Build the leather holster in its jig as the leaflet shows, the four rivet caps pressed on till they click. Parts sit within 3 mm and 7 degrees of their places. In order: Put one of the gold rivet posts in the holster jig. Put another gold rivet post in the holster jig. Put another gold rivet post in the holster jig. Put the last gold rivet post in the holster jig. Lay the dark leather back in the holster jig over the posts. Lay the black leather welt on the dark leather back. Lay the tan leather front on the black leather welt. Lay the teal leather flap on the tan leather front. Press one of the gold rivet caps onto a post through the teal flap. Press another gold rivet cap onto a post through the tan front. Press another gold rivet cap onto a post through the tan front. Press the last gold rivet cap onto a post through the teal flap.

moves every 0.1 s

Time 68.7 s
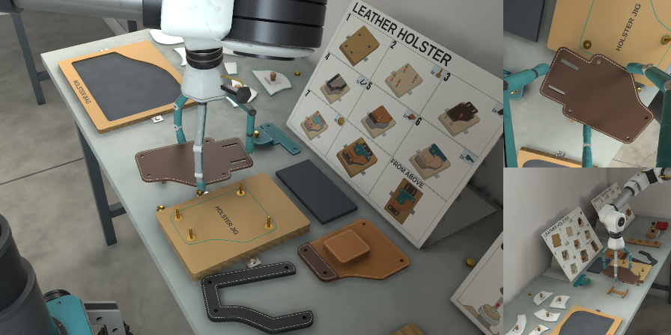C540 R485658443501600501407501464138t500427700i566539699m434538700e504548367

R540499449497490498500e500487451
R536500454497491498500
R531500461498492499500
R523501471498494499500
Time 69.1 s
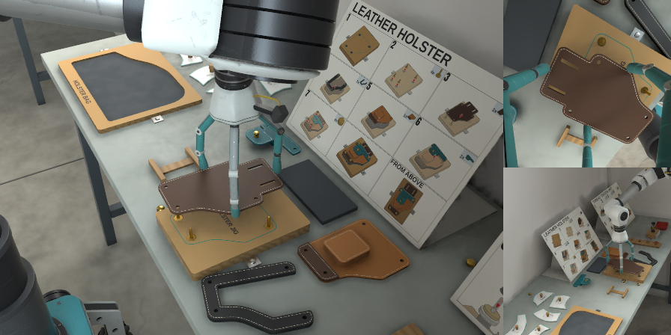C540 R497659428503600498411502454136t500427700i564539700m435538700e504545352

R516501479
R510502487499497499500t500509500i491491500m509492500
R506503493t500510500i494492499m506493499
R502502497t500499499i503498498m496499498
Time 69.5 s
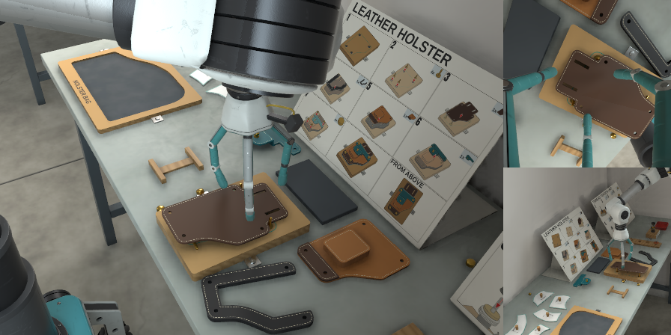C540 R501660423503600498413502452100t500440701i547527700m453528701e503545347

Rt500500499i501499499m499500499
Rt500502499i497498499m503498499
Rt500504500i496498500m503498500
Rt500505500i496498500m504498500
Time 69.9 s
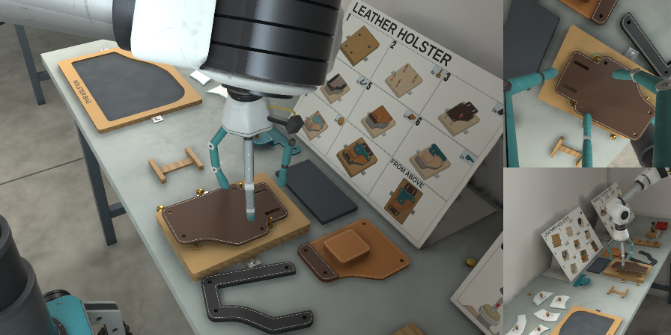C540 R501660423503600498413502451098t500440700i546526699m453527700e503545347

Rt500505500i496498500m504498500
R499498500500502500500t500497500i508505500m493504500
R498495500501505500500t500490500i514508500m487507500
R496493498501511501500t500484500i518510500m482510500
